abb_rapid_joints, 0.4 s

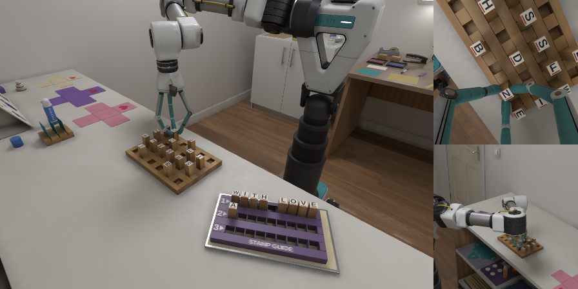R joints 120 70 -124 129 90 -77 123, 472 -324 55, 0 0 -100, 41 -91 0, 18, tips 0 -15 200, 14 8 200, -13 8 200. Torso joints 288. Base. Camera 950 221 477, -66 -51 -56, -61 79 0
MoveAbsJ [120.4,69.8,-123.6,129.0,90.5,-77.5,122.5], vmax, fine, tool0;
g_MoveTo 18.3;
Set_thumb [0.0,-15.4,199.5];
Set_index [13.6,7.6,199.6];
Set_middle [-13.5,8.0,199.8];
Set_torso [287.7];
Set_base [0.0,0.0,0.0];

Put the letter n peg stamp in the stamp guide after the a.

MoveAbsJ [125.1,67.9,-119.8,128.9,97.0,-82.2,115.5], vmax, fine, tool0;
g_MoveTo 3.8;
Set_thumb [0.0,-10.7,198.2];
Set_index [8.2,4.5,197.4];
Set_middle [-7.3,4.2,197.5];
Set_base [-0.1,0.1,0.0];
